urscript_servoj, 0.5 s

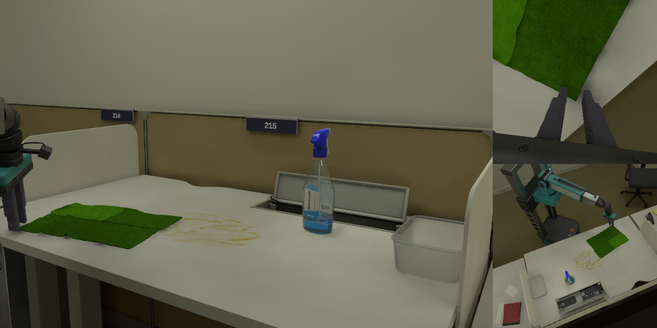R joints 3 80 112 3 -63 -79, 750 -19 24, 29 3 -96, -93 25 -27, 24. Torso joints 618. Camera -429 -334 372, 96 -21 -18, -21 -98 0
servoj([0.0452, 1.3984, 0.112, 0.0512, -1.1047, -1.3866])
rq_move(208)
set_torso([0.618])

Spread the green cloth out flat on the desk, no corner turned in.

servoj([0.0950, 1.4910, 0.118, 0.1312, -1.2240, -1.3713])
